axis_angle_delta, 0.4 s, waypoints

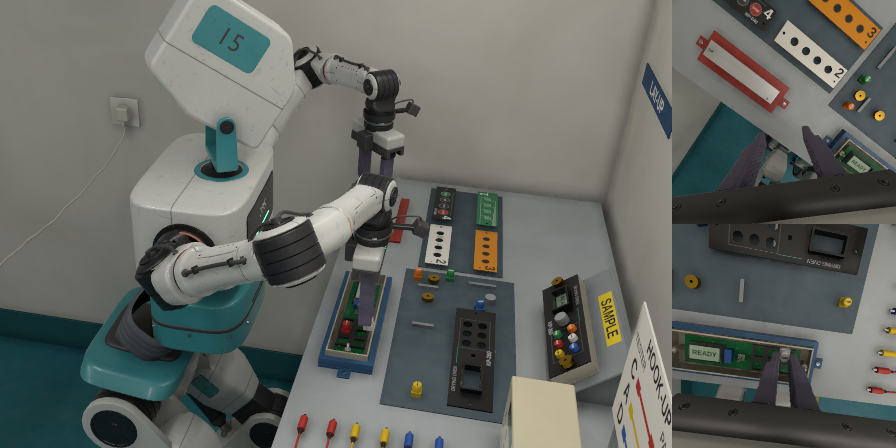R 370 -92 81, 0 -1 -100, -3 -100 1, 15. L 334 287 138, 0 0 -100, 69 -72 0, 60. Base. Camera 461 -1283 955, -11 86 -50, 99 16 5

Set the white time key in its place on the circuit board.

right position: -1.4 2.1 -2.3; rotation: 0.81 0.51 0.29 0.6; gripper: 1.2
left position: 0.0 0.0 0.0; rotation: -0.67 -0.72 -0.18 0.1
base: 0.0 0.0 0.0
